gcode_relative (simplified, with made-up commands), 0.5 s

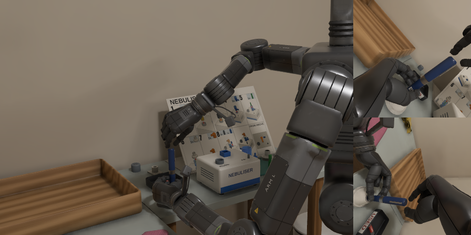R 478 -66 197, 52 -28 -80, 49 87 1, 7, tips 15 30 124, 16 61 126, 7 43 74, -10 40 66, -21 39 60. L 482 -60 73, 15 -98 -10, -99 -15 0, 14, tips 15 -31 124, 24 -60 126, 6 -60 125, -10 -43 56, -22 -42 51. Base. Camera -38 1088 600, 38 -89 -25, -92 -38 -5

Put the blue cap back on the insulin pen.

T1 G91 G1 X0.6 Y-1.1 Z2.4 A2.2 B5.4 C0.1 S0.2
T1 M100 (thumb) -0.3 7.1 0.1
T1 M100 (index) 1.0 -7.4 -0.8
T2 G91 G1 X0.0 Y0.0 Z0.0 A0.0 B0.0 C0.0 S0.3
